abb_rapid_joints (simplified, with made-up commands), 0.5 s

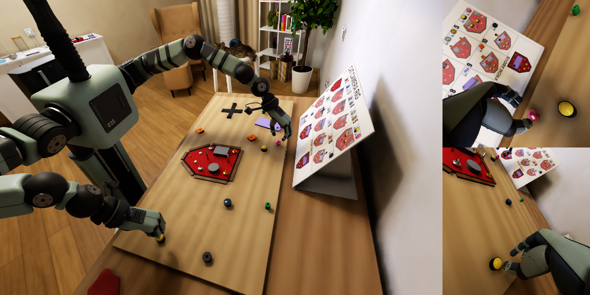R joints 153 73 21 130 43 10 -63, 430 -292 67, -1 0 -100, 94 34 0, 5, tips 12 27 104, 13 52 105, 6 36 62, -8 34 55. L joints 111 18 35 59 21 -20 -48, 695 186 64, -1 0 -100, -94 34 1, 30, tips 12 -18 105, 20 -61 105, 6 -61 105, -8 -34 55. Torso joints 653. Base. Camera 743 -467 590, -32 68 -66, 94 32 -11
T_ROB_R: MoveAbsJ [153.5,73.2,20.8,129.7,42.6,10.1,-63.1], v10, fine, tool0;
T_ROB_R: g_MoveTo 5.1;
T_ROB_R: Set_thumb [12.4,26.7,104.3];
T_ROB_R: Set_index [12.8,52.5,105.4];
T_ROB_R: Set_middle [5.5,36.4,62.2];
T_ROB_R: Set_ring [-8.1,33.7,55.4];
T_ROB_L: MoveAbsJ [110.6,17.7,35.4,58.9,20.6,-19.6,-47.6], v10, fine, tool0;
T_ROB_L: g_MoveTo 30.4;
T_ROB_L: Set_thumb [11.9,-17.9,104.5];
T_ROB_L: Set_index [20.2,-60.9,105.0];
T_ROB_L: Set_middle [5.7,-61.0,105.0];
T_ROB_L: Set_ring [-8.1,-33.7,55.2];
Set_torso [652.6];
Set_base [0.0,0.0,0.0];

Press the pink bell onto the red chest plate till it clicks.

T_ROB_R: MoveAbsJ [153.4,73.1,20.8,129.7,42.6,10.1,-63.1], v10, fine, tool0;
T_ROB_R: g_MoveTo 5.3;
T_ROB_R: Set_thumb [12.2,26.2,104.6];
T_ROB_R: Set_index [12.7,52.5,105.5];
T_ROB_R: Set_middle [5.5,36.3,62.2];
T_ROB_R: Set_ring [-8.1,34.0,55.1];
T_ROB_L: MoveAbsJ [109.0,18.1,35.4,58.9,19.5,-18.0,-47.4], v20, fine, tool0;
T_ROB_L: g_MoveTo 30.3;
T_ROB_L: Set_thumb [12.2,-18.7,103.7];
T_ROB_L: Set_middle [5.6,-61.1,104.9];
T_ROB_L: Set_ring [-8.1,-33.8,55.1];
